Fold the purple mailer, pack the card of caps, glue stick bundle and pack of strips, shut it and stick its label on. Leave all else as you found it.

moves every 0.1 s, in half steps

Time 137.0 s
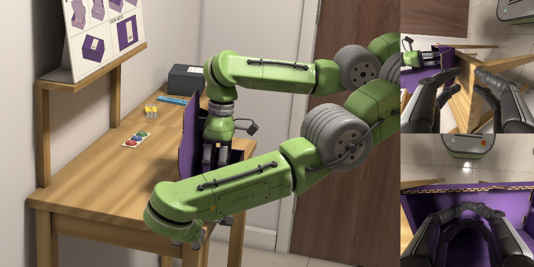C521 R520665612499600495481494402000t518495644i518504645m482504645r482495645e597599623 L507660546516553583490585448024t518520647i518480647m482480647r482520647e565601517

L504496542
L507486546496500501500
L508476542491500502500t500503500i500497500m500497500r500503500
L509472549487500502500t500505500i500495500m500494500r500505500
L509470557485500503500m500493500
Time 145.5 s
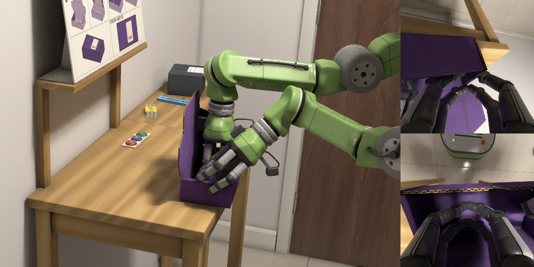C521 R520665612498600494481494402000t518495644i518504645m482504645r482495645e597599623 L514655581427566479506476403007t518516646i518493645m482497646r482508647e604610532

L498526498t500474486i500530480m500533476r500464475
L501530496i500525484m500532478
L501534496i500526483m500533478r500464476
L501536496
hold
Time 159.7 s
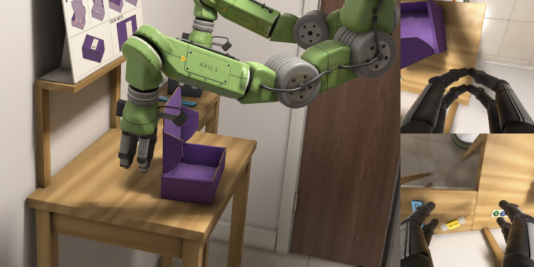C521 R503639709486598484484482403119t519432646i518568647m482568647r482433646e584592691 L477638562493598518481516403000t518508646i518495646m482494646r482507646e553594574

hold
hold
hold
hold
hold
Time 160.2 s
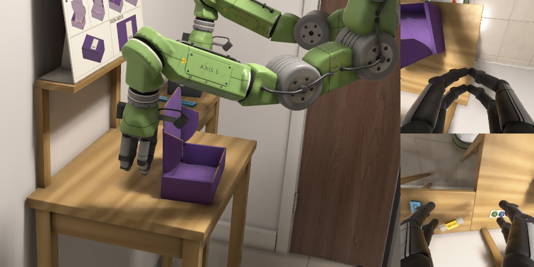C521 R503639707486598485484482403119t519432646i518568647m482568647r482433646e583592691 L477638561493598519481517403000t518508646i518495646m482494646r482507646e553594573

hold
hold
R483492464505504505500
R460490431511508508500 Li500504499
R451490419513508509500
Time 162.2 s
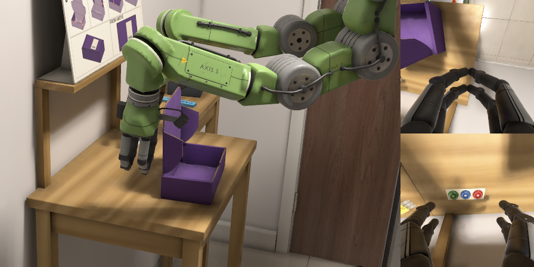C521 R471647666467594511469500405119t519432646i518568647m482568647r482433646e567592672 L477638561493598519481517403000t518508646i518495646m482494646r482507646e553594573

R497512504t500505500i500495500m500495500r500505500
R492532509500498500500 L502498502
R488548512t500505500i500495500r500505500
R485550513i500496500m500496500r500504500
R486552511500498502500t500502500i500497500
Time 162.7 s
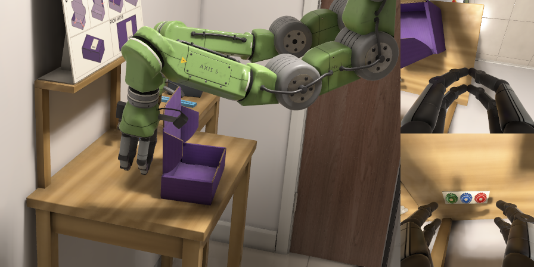C521 R467656667468594511470500405108t519438646i518562647m482562647r482439646e564594673 L477638561493598519481517403000t518508646i518495646m482494646r482507646e553594573

R486552509t500502500
R491540506t500501501i500495501m500496501r500505501
R497518504t500506501i500489501m500489501r500512501
Rt499500500i500498500m500499500r500502500
Rt500505501i500493501m500496501r500505501
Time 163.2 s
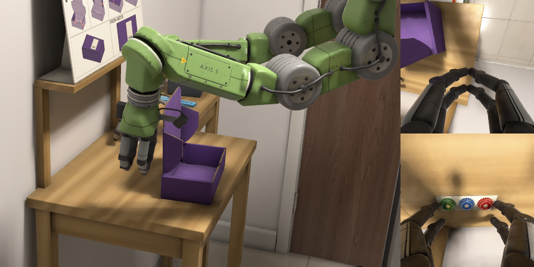C521 R465663668467594510471500404101t519440647i518557647m482554648r482447647e562594673 L477638561493598519481517403000t518508646i518495646m482494646r482507646e553594573

Rt500508501i500489501m500493500r500507500
Ri500490501m500492500r500507500
Rt500508500i500489501m500493500r500507500 Lt500498499
Rt500509500i500489500m500495500r500505500
R506490501t500509500i500488500 Li500503499
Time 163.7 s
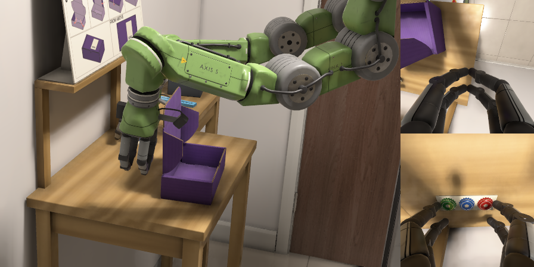C521 R465663668467594510471500404095t518444647i518555647m482547648r482454647e562594673 L477638561493598519481517403000t518509646i518495646m482494646r482507646e553594573

R510464500t500509500i500487500m500496499r500504499
R511440498500500500500t500510500i500487500m500496499r500504499
R513430496
R511444498 Li500503498
R506472499
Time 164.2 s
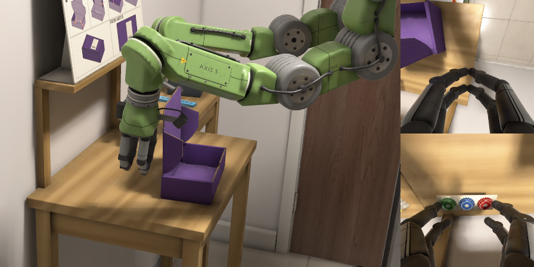C521 R467651668467594510471500404092t518446646i518554647m482542647r482459646e564592673 L477638561493598519481517403000t518509646i518495646m482494646r482507646e553594573

hold
hold
hold
hold
Lt500502501i500498501m500496501r500504501
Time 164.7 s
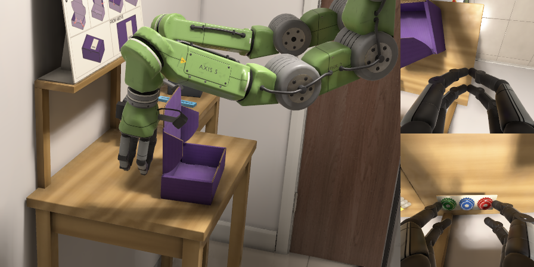C521 R467650668467594510471500404092t518446646i518554647m482542647r482459646e564592673 L477639561493598519481517403000t518508646i518495646m482494646r482507646e553594573

R506496503 Lt500500501m500498501r500502501
Lr500501501
Lt500497500m500501500r500499500
Lt500500499m500499499r500501499
Lt500491495i500514493m500513493r500487493
R504492501 Lt500482489i500527483m500525484r500474484
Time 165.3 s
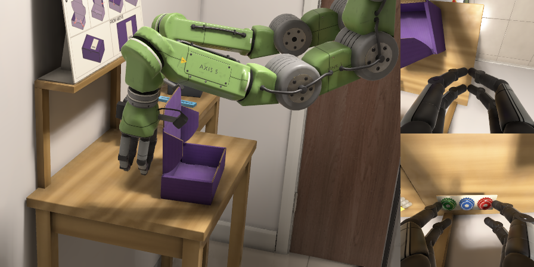C521 R467650668467594510471500404092t518446646i518554647m482542647r482459646e564592673 L477638561493598519481517403000t518507646i518494646m482493645r482507645e553594573

R513456498 Lt500477486i500534476m500532478r500468478
R525424497 Lt500484490i500525484m500523486r500477486
R551428498500498500500 Lt500491495i500515492m500513493r500487493
R578454499500496498500 Lt500498499i500505498m500503499r500497499
R595482496500494498500 Lt500502501i500500499m500499501r500501501
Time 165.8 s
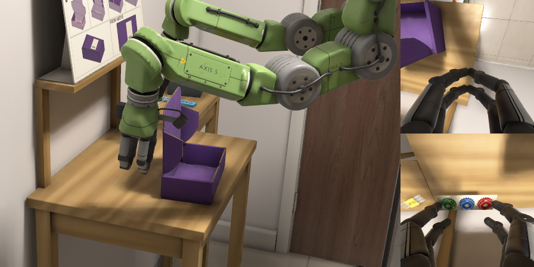C521 R477636667466594510472500404092t518446646i518554647m482542647r482459646e573592674 L477639561493598519481517403000t518507645i518496645m482494644r482506644e553594573

R602502491e586530509 Lt500501500i500500499m500499500r500501500
R602512487500496498500e590530509
R603514483500496498500e590522509
R602514479500496498500e588516511 Lt500491495i500514493m500513493r500487493
R601514475500496498500 Lt500482490i500526484m500525485r500475485
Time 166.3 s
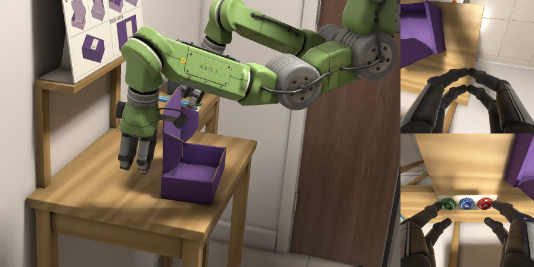C521 R504638663466594509476500403092t518446646i518554647m482542647r482459646e598598676 L477638561493598519481517403000t518508645i518495645m482494644r482506644e553594573

R592512459498496498500 Lt500481489i500527482m500526483r500474483
R579512440498496498500 Lt500488494i500517490m500516491r500483491
R558512422500496498500 Lt500496498i500507497m500506497r500493497
R538510410500496498500 Lt500503500i500498501m500497501r500503501
R515508401 Li500498501m500497501r500503501
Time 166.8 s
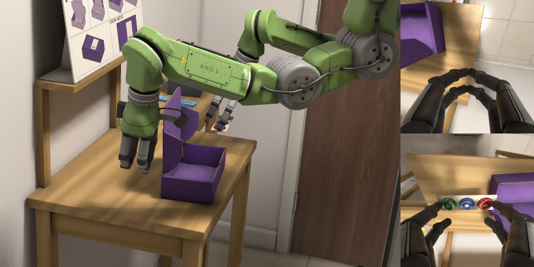C521 R522641646466594508480501402092t518446646i518554647m482542647r482459646e609599678 L477638561493598519481517403000t518509644i518496644m482494644r482506644e553594573

R501506398498498498500 Li500498501
R491506398 Lt500496499i500504498m500505498r500495498
R485506399498496500500 Lt500486494i500519489m500519490r500481490
R474508403 Lt500478488i500530479m500530481r500470480
R462512411 Lt500482490i500525483m500525484r500475484
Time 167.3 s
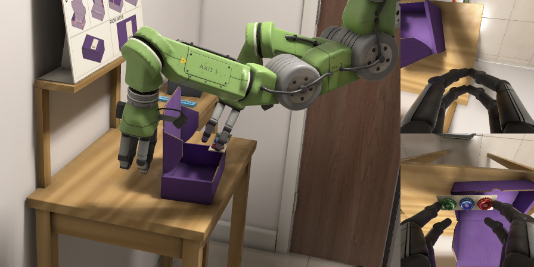C521 R518643619466594507482501402092t518446646i518554647m482542647r482459646e596596665 L477638561493598518481517403000t518507644i518497644m482495643r482505643e553594573

R446522430 Lt500490494i500516490m500516491r500484491
R434536451 Lt500497498i500506497m500506497r500494497
R446562475 Lt500504501i500497502m500496502r500503502
R467580492 Li500496501r500503501
R487562502 Li500497501m500497501
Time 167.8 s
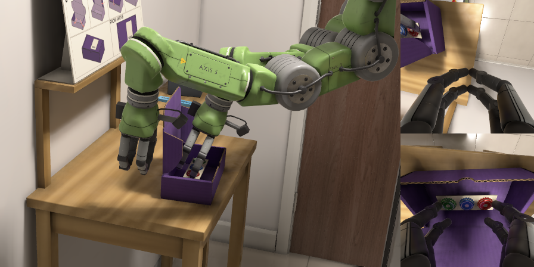C521 R504657607467594507482501402092t518446646i518554647m482542647r482460646e583596654 L477639561493598519481517403000t518510644i518495645m482492644r482508645e553594573

R499532504 Lt500496498i500505497m500505497r500495497
R504518503 Lt500485493i500520489m500520489r500480489
R504516503t500507500i500490500 Lt500477487i500531479m500531480r500469480
Rt500502500i500497500 Lt500482490i500526483m500525484r500475484
Rt500499500i500501500m500501500r500499500 Lt500489495i500516491m500516492r500484492
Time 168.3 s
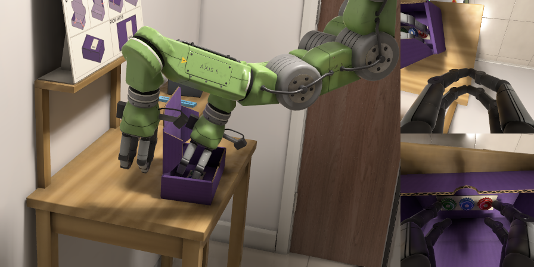C521 R504662607466594506482500402093t518445646i518554646m482542647r482460646e583598654 L477638561493598519481517403000t518507643i518497643m482495643r482505643e553594573

Rt500499500i500501500m500502500r500498500 Lt500497499i500507497m500506498r500494498
R502500500t500498500i500502500m500503500r500497500 Lt500503501i500497502m500497502r500503502
Rt500498500i500502500m500503500r500497500 Lt500503501
Rt500495500i500506500m500508500r500492500 Lm500498501r500502501
Rt500490500i500513500m500516500r500482500 Lt500496498i500506497m500505497r500495497
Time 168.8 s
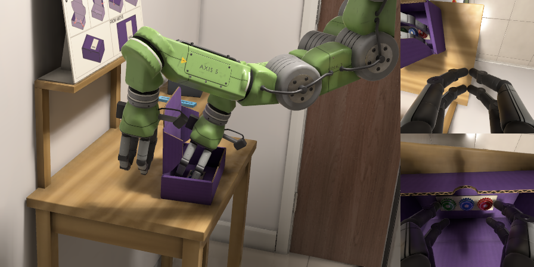C521 R504663607466594506482500402103t518440646i518559646m482548647r482454647e583598654 L477638561493598519481517403000t518510644i518494645m482492645r482508645e553594573

Ri500513500m500515500 Lt500486493i500520488m500519489r500481489
Rt500498500i500506500 Lt500478488i500530479m500529480r500471480
R502498502t500504500i500498500 Lt500482490i500525483m500524484r500476484
Rt500505500i500494500 Lt500489495i500516491m500515492r500485492
Rt500503500i500494500 Lt500497498i500507497m500505498r500495498
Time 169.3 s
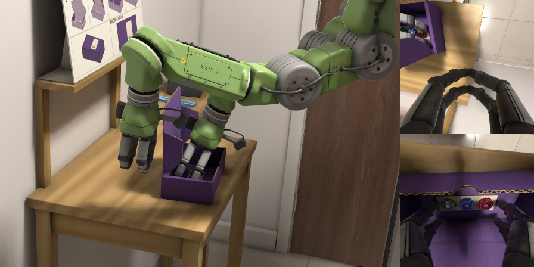C521 R504663607466594506482500402110t518438646i518564647m482560647r482440647e583598654 L477638561493598519481517403000t518507643i518497644m482495642r482505643e553594573

Ri500495500 Lt500504501i500497502m500496502r500504502
Lm500496502r500504502
hold
Lt500496499i500505498m500505498r500495498
Lt500485494i500520489m500520490r500480490
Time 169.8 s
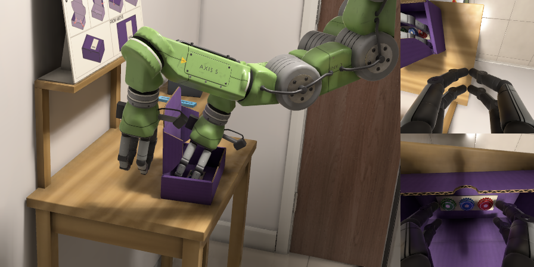C521 R504663607466594506482500402106t518439646i518561647m482560647r482440647e583598654 L477638561493598519481517403000t518509644i518496645m482493644r482507644e553594573

R502496500 Lt500477488i500531479m500531480r500469480
R502474500 Lt500483491i500524484m500523486r500477486
R504446501t500498500i500502500m500503500r500498500 Lt500491495i500514491m500513493r500487493
R517424507499500496500t500493500i500508500m500508500r500492500 Lt500499499i500505498m500503499r500497499
R531416518498500491500t500492500i500508500m500508500r500492500 Lt500503501i500498501m500497502r500503502
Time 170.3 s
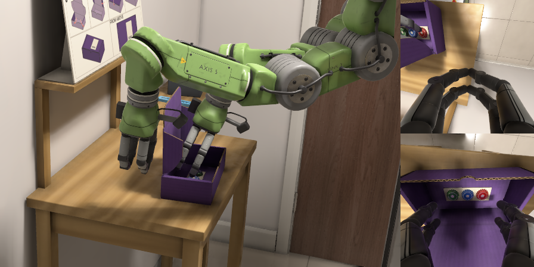C521 R506650608468595505482500402115t518434646i518566647m482566647r482435647e584595655 L477639561493598519481517403000t518508644i518496644m482494643r482506644e553594573

R551434541497500483500 Lt500503501i500498501m500497501r500503501
R567466566497498475500t500498500
R560488587497498475500 Lt500494497i500509495m500509495r500490495
R546496601500498482500e537506552 Lt500483491i500523486m500523487r500477487
R534498607500496488500e539510548 Lt500478487i500529479m500530480r500470480
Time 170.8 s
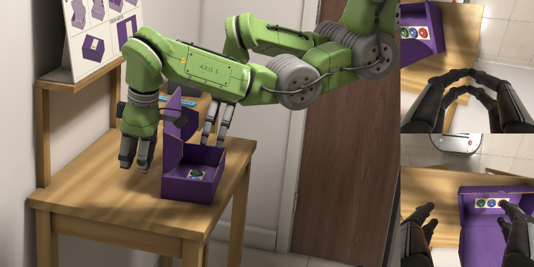C521 R520643628483599502484499401122t518431646i518569646m482569647r482431646e593594667 L477638561493598519481517403000t518507643i518497644m482495643r482505643e553594573

R528496609500496492500e542508547 Lt500484492i500522486m500522487r500478487
R521496612501496496500e541506541 Lt500492496i500513493m500513494r500487493
R513496613502496498500e537506532 Lt500499499i500503499m500503499r500497499
R499494612502494498500e522504523 Lt500504501i500496502m500496502r500503502
R483492609502492498500e503502515
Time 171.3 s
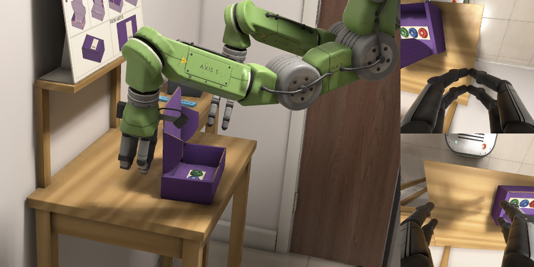C521 R522642658486599501489499401122t518431646i518569646m482569647r482431646e603596677 L477638561493598519481517403000t518510644i518495645m482493644r482507644e553594573

R460492600502492500500e474504507 Lr500502501e500498500
R438492588502492500500 Lt500493497i500510495m500510495r500490495
R418490566502490500500 Lt500483492i500524486m500523487r500477487
R403488548502490500500 Lt500478488i500530479m500530480r500470480
R397486539502490500500 Lt500484491i500522485m500522486r500478486
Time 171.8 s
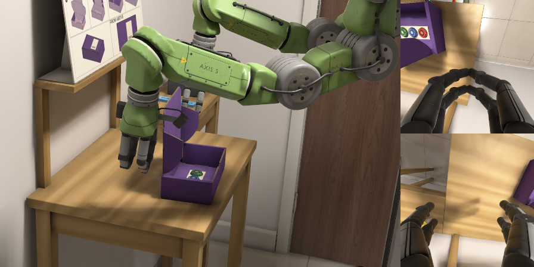C521 R501640676487599500498499400122t518431646i518569646m482569647r482431646e588594679 L477638561493598518481517403000t518507643i518497643m482495643r482505643e553594573

R397486537502490502500 Lt500492496i500513493m500513493r500487493
R403486546502490502500 Lt500499500i500503499m500503499r500497499
R411486560502490502500 Lt500504502i500497502m500496502r500504502
R427488580501490504500 Lt500503500i500497501
R447490596501492504500 Lt500502500
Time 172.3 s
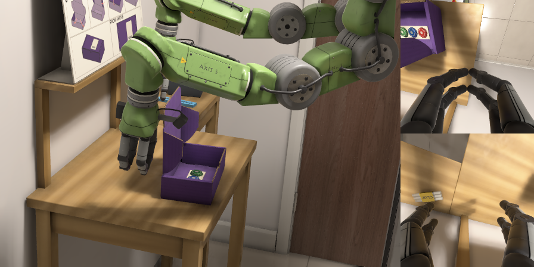C521 R478637691487599499507500400122t518431646i518569646m482569647r482431646e563587684 L477639561493598519481517403000t518510644i518494645m482492645r482508645e553594573

R468488604500494502500 Lt500493497i500509495m500510495r500490495
R483484609500494502500 Lt500483492i500523486m500523486r500477486
R495490611502494502500 Lt500478488i500530480m500530480r500470480
R502504606502494502500 Lt500484491i500522486m500522486r500478486
R500540575502496502500 Lt500492496i500513493m500513494r500487494
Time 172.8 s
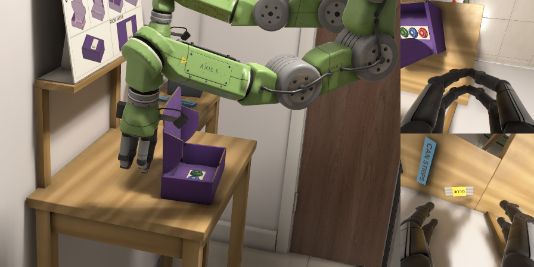C521 R473636719486599498513500401122t518431646i518569646m482569647r482431646e556582697 L477638561493598519481517403000t518507643i518497643m482495642r482505643e553594573

R492576539 Lt500499499i500503499m500503499r500497499
R493566513 Lt500504501i500497502m500496502r500504502
R498528502 Li500497502
hold
Lt500493497i500509495m500509496r500490495
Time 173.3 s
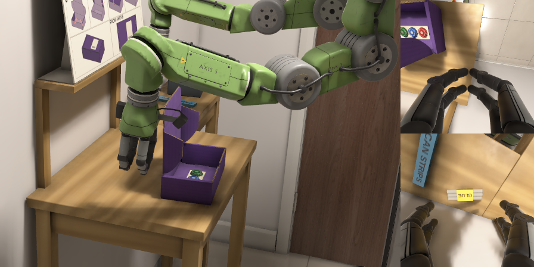C521 R472647722486599498513500401122t518431646i518569646m482569647r482431646e554585699 L477638561493598519481517403001t518511644i518494645m482492644r482509645e553594573

Lt500482492i500523486m500523487r500476487
Lt500478488i500530479m500530480r500470480
Lt500484492i500522486m500522487r500478487
R500500500 Lt500492496i500513493m500513493r500488493
Lt500499499i500503499m500503499r500497499
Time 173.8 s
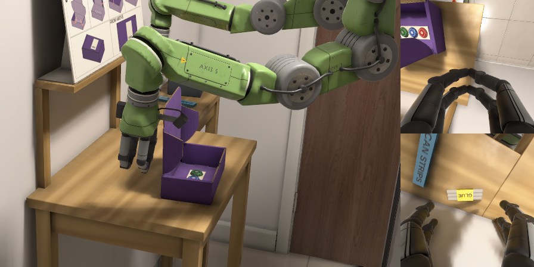C521 R472647722486599499513500401122t518431646i518569646m482569647r482431646e554585699 L477638561493598519481517403000t518507643i518496644m482495643r482505643e553594573

Lt500504501i500497502m500496502r500504502
hold
hold
Lt500492496i500511494m500511494r500489494
Lt500482491i500524484m500525485r500476485
Lt500478488i500530479m500530480r500470480
